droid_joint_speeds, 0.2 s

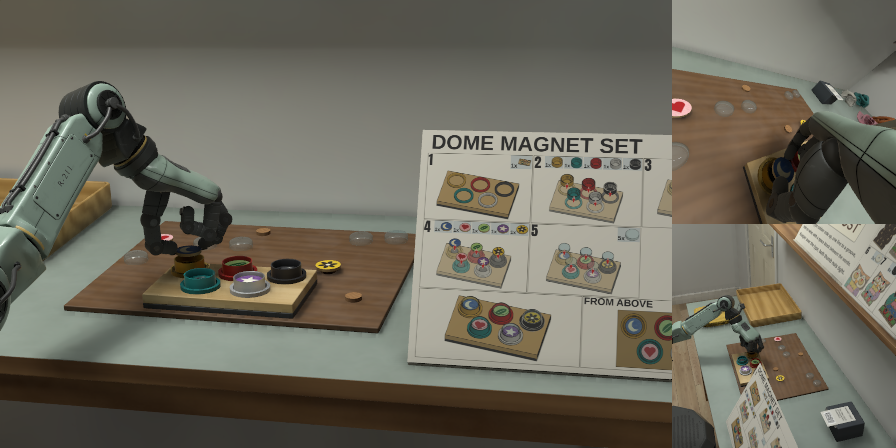R joints 5 1 121 -25 -94 37, 526 -114 60, 0 0 -100, 64 -77 0, 18, tips 22 30 129, 23 81 131, 8 54 76, -13 51 68. Torso joints 632. Base. Camera -882 -771 622, 90 28 -32, 28 -96 -3

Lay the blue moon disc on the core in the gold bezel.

[0.00, 0.00, 0.00, 0.00, 0.00, 0.00, 0.98, 0.000, -0.005, 0.005, 0.000, 0.000, 0.000, 0.000, -0.001, 0.012, 0.000, -0.001, 0.006, 0.000, 0.000, 0.000, 0.00]
